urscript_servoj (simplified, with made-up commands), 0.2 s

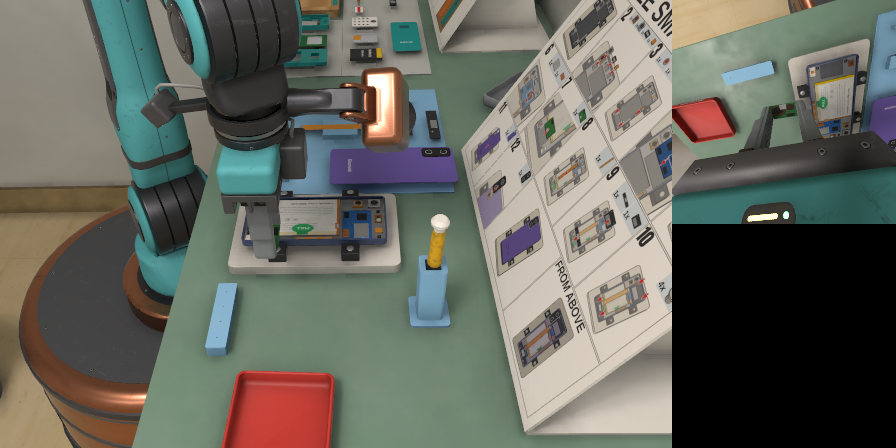R joints 39 -11 113 1 80 -60, 428 -295 942, -1 3 -100, -35 94 3, 33. Camera 679 -702 1364, -30 69 -66, 93 37 -3
servoj([0.6834, -0.1968, 1.9682, 0.0143, 1.3939, -1.0398])
rq_move(178)

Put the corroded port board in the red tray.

servoj([0.7216, -0.0830, 1.8621, 0.0053, 1.3785, -1.0845])
rq_move(184)
